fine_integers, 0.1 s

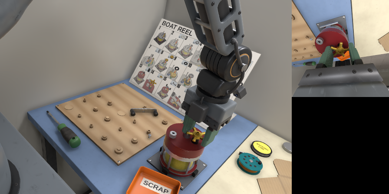R 484 -143 124, 0 0 -100, -11 -99 0, 45. Base. Camera 58 -277 455, 70 49 -52, 64 -75 15
48365,-14273,12412,31358,-1656,-13,4483,0,0,0

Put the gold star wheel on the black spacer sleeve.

48393,-14282,12308,31430,-1635,-75,5583,23,0,1
